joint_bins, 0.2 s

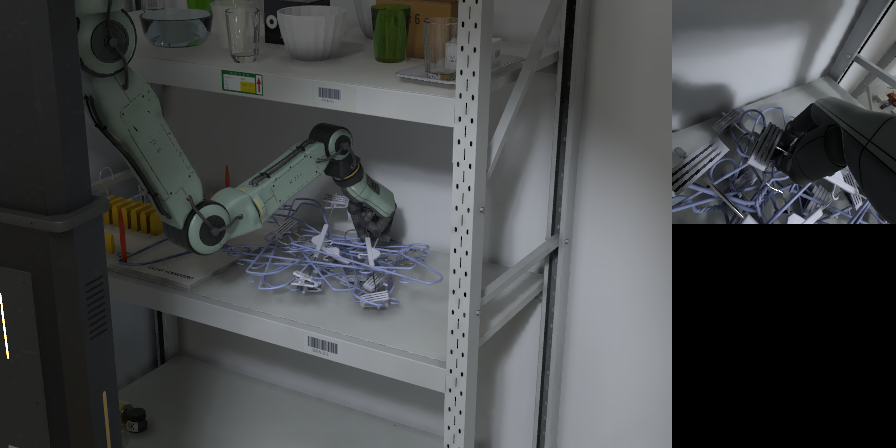R joints 22 21 90 -3 -81 47, 682 -204 92, 20 35 -92, 49 -84 -21, 0, tips 20 53 146, 31 61 148, 6 58 147, -14 52 67. Torso joints 631. Base. Camera -1274 -1101 901, 84 41 -35, 44 -90 -1

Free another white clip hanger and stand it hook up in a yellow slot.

131 127 132 136 126 124 0 125 115 133 129 135 131 128 134 132 128 128 127 128 128 128 128
